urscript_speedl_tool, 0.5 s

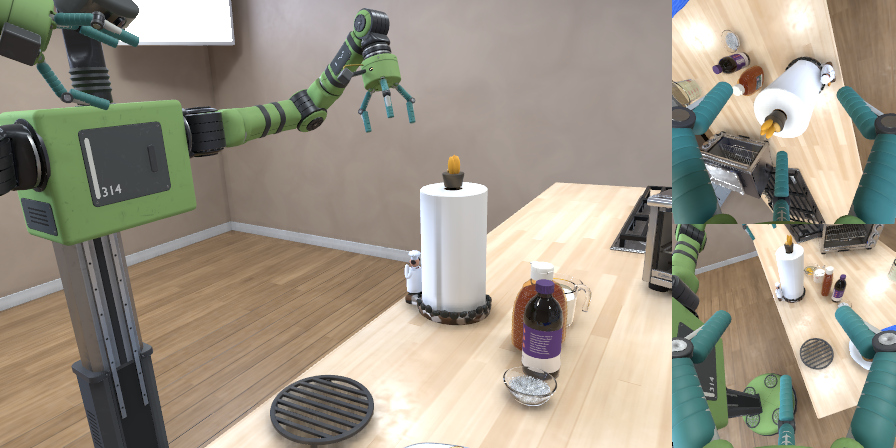R -286 -48 676, 70 42 57, 71 -38 -60, 102. L 115 90 1075, 12 94 -33, -82 28 51, 102. Camera 545, -2 28 96, 100 7 0

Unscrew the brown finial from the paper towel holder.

speedl(in_tool([0.000, 0.000, 0.000, 0.00, 0.00, 0.00]), a=5) # right
rq_move(0) # right
speedl(in_tool([-0.114, -0.109, 0.086, -0.25, -0.41, 0.49]), a=5) # left
rq_move(0) # left
